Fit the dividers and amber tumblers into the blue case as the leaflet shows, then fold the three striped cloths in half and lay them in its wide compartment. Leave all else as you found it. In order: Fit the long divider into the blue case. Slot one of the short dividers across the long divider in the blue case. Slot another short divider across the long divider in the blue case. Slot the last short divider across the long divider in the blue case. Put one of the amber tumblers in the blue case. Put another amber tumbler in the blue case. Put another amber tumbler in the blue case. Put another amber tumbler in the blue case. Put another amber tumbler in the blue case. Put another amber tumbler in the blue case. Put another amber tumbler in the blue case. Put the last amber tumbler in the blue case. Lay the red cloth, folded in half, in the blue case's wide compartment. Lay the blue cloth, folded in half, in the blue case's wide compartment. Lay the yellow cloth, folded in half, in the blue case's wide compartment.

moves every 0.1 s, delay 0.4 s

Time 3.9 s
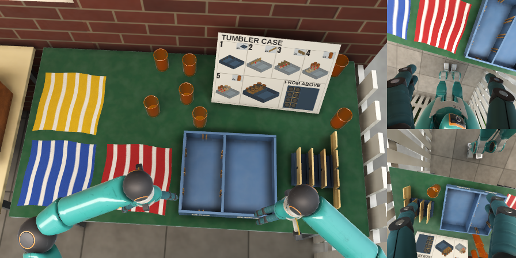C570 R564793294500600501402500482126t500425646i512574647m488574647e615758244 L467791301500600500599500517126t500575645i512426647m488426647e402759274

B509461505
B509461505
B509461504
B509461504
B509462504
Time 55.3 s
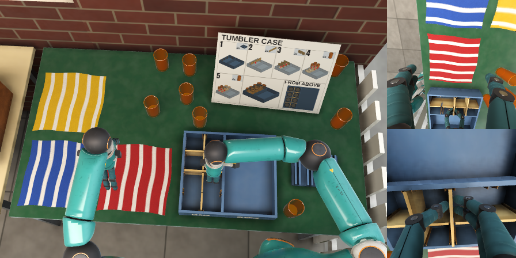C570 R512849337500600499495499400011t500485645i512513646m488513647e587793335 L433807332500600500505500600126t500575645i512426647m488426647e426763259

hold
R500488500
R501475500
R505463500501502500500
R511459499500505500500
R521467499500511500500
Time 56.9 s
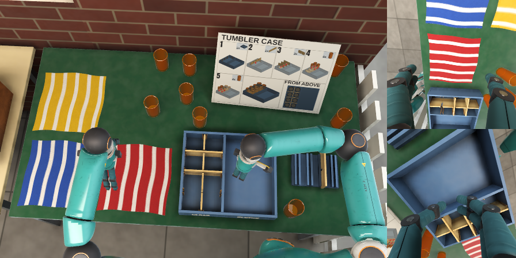C570 R543829336499600501444500417019t500481645i512517646m488518647e615783341 L433807332500600500505500600126t500575645i512426647m488426647e426763259

R535500499499518500500
R536500499500518500500
R536500499500518499500
R536501499499518499500
R535500499499518500500
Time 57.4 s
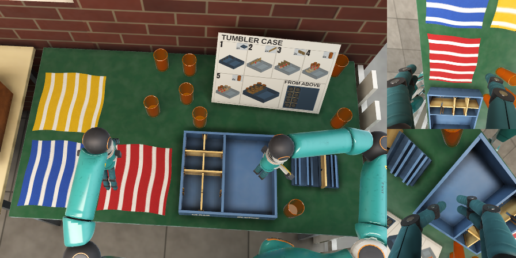C570 R561829336499600500421500438019t500481645i512517646m488518647e635783338 L433807332500600500505500600126t500575645i512426647m488426647e426763259

R535500499500518500500e535491481
R536500499500517500500e535488478
R536500498500517499500
R536501498499518499500
R537502499499518500500
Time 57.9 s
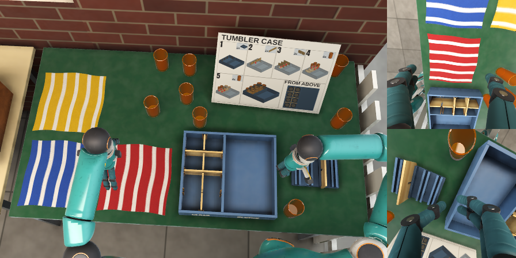C570 R581829335499600501405499469019t500481645i512517646m488518647e655781330 L433807332500600500505500600126t500575645i512426647m488426647e426763259

R538505499500517500500
R536512498500511500500
R531518497500505500500
R523517498
R515512499
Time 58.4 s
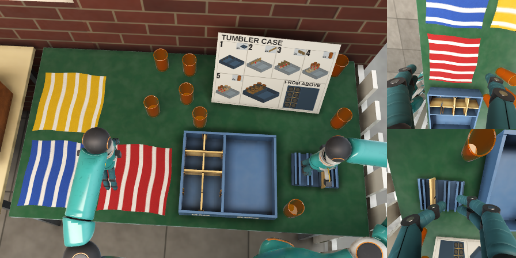C570 R601830335500600500400500502019t500481645i512517646m488518647e673774315 L433807332500600500505500600126t500575645i512426647m488426647e426763259

R508506499
hold
R500500500
hold
R500501500t500499501i500501501m500499500
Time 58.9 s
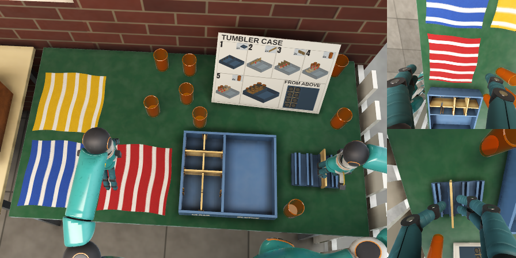C570 R613837334500600501400500506019t500481645i512517646m488518647e681771304 L433807332500600500505500600126t500575645i512426647m488426647e426763259

R499504500t500502500i500498500m500497499
R499507499t500501501i500500501m500499500
R499510499t500503499i500498499m500497499
R500513499t500500501i500501500m500501500
R500514499t500499500i500500499
R500514499t500499500i500501500
R500513500
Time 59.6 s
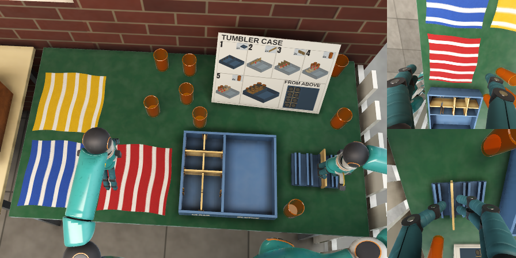C570 R612839333500600501400500506018t500482646i512517647m488517646e681772305 L433807332500600500505500600126t500575645i512426647m488426647e426763259

R500511500500499500500
R499508500
R500505500500500500500
R500503500
hold
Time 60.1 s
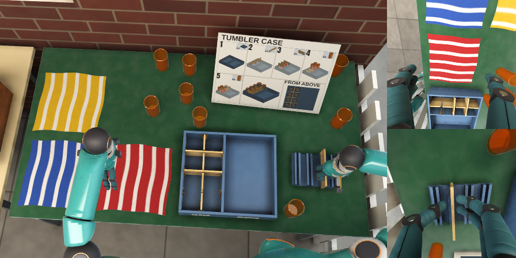C570 R612847333500600500400500506018t500482645i512517646m488517646e681775306 L433807332500600500505500600126t500575645i512426647m488426647e426763259

hold
hold
Rt500505500i500496500m500496500
hold
Rm500496500
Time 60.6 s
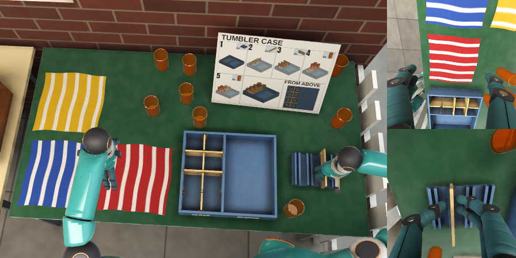C570 R612849333500600500400500505018t500482645i512517646m488517646e681776306 L433807332500600500505500600126t500575645i512426647m488426647e426763259

Rt500505500i500496500m500495500
Rt500505500i500496500
Rm500495500
Rt500505500i500496500m500495500
Rt500501500i500501500m500499500
Rt500508496i500494498m500494497
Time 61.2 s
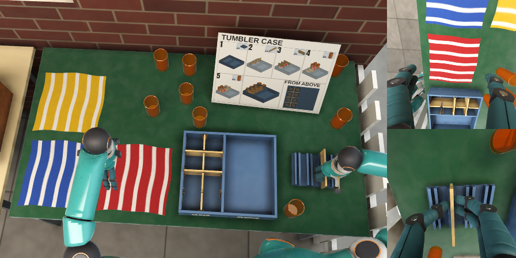C570 R612849333500600500400500505006t500489645i512512646m488512646e681776306 L433807332500600500505500600126t500575645i512426647m488426647e426763259

Rt500516491i500488495m500488494
Rt500521488i500483492m500483492
hold
Rm500483492
hold
hold
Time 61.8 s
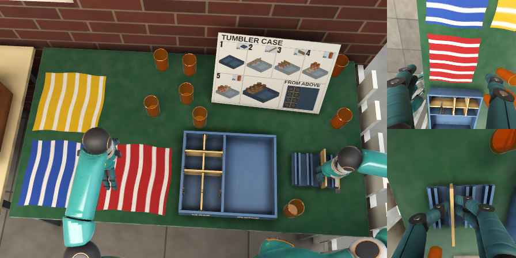C570 R612849333500600500400500505001t500492645i512510646m488510646e681776306 L433807332500600500505500600126t500575645i512426647m488426647e426763259

hold
R500495500
R500489500
R501482500
R500475501
R496465503500498500500
R490460507500496500500
R479467514500491500500e483501523
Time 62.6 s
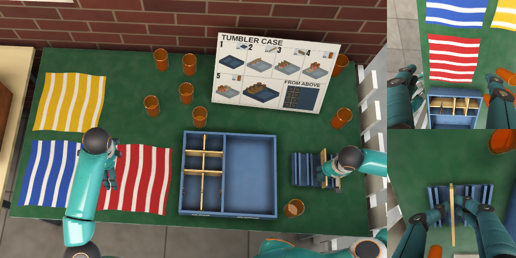C570 R612845333500600500400500505000t500492645i512510646m488509646e681774305 L433807332500600500505500600126t500575645i512426647m488426647e426763259

R468478520500487500500e471508536
R462487518500484499500
R460492510500483499500
R460497500500482500500
R461499493501482501500
